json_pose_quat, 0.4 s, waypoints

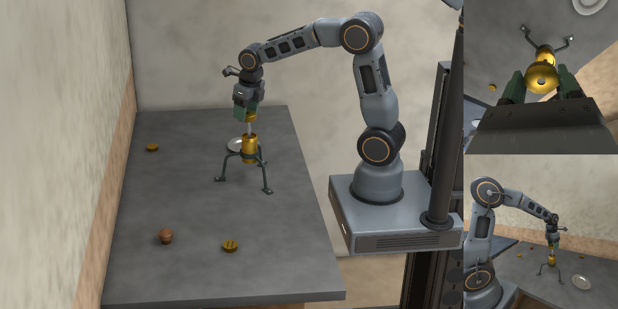R 423 -231 245, 13 -10 -99, -64 -77 0, 58. Base. Camera 558 1493 1069, -4 -87 -49, -100 7 -3
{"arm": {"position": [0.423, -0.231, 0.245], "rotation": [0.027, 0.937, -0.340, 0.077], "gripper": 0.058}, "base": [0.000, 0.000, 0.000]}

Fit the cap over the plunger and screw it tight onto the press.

{"arm": {"position": [0.416, -0.237, 0.243], "rotation": [0.028, 0.937, -0.341, 0.077], "gripper": 0.045}}
